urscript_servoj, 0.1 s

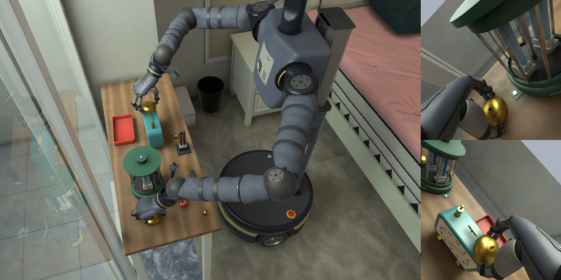R joints 74 34 -78 104 53 -69 45, 566 -53 130, 0 0 -100, 90 44 0, 55, tips 15 10 125, 24 81 125, 6 81 125, -10 43 56, -22 41 51. L joints 75 64 -97 87 67 -34 27, 600 376 14, 0 0 -100, -99 16 0, 55, tips 15 -8 125, 24 -78 125, 6 -79 125, -10 -43 56, -22 -41 51. Torso joints 667. Base. Camera 517 990 1124, -13 -63 -77, -98 18 1
servoj([1.2974, 0.5868, -1.3544, 1.8133, 0.9189, -1.2116, 0.7913]) # right
rq_move(108) # right
set_thumb([0.015, 0.010, 0.125]) # right
set_index([0.024, 0.081, 0.125]) # right
set_middle([0.006, 0.081, 0.125]) # right
set_ring([-0.010, 0.043, 0.056]) # right
set_little([-0.022, 0.041, 0.051]) # right
servoj([1.3023, 1.1101, -1.6886, 1.5191, 1.1660, -0.5993, 0.4704]) # left
rq_move(109) # left
set_thumb([0.015, -0.008, 0.125]) # left
set_index([0.024, -0.078, 0.125]) # left
set_middle([0.006, -0.079, 0.125]) # left
set_ring([-0.010, -0.043, 0.056]) # left
set_little([-0.022, -0.041, 0.051]) # left
set_torso([0.667])
set_base([0.000, 0.000, 0.0000])

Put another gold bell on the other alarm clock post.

servoj([1.2979, 0.5854, -1.3546, 1.8123, 0.9193, -1.2124, 0.7912]) # right
rq_move(147) # right
set_thumb([0.016, 0.013, 0.125]) # right
set_index([0.024, 0.079, 0.125]) # right
set_middle([0.006, 0.079, 0.125]) # right
set_little([-0.021, 0.041, 0.052]) # right
servoj([1.3006, 1.1078, -1.6901, 1.5157, 1.1668, -0.5994, 0.4693]) # left
rq_move(147) # left
set_thumb([0.016, -0.018, 0.124]) # left
set_index([0.023, -0.074, 0.124]) # left
set_middle([0.006, -0.074, 0.124]) # left
set_ring([-0.010, -0.043, 0.055]) # left
set_little([-0.021, -0.041, 0.052]) # left
set_base([0.000, 0.000, 0.0001])
